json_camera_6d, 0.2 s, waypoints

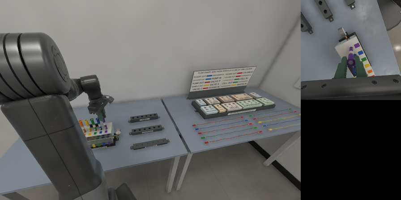R -281 104 671, 0 82 57, -18 56 -81, 18. Base. Camera 691, 0 -83 -56
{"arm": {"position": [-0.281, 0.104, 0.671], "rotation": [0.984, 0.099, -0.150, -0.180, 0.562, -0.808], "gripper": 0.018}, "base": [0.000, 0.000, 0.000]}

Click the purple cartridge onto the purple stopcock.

{"arm": {"position": [-0.280, 0.116, 0.677], "rotation": [0.984, 0.102, -0.148, -0.180, 0.552, -0.814], "gripper": 0.000}, "base": [0.000, -0.001, 0.000]}
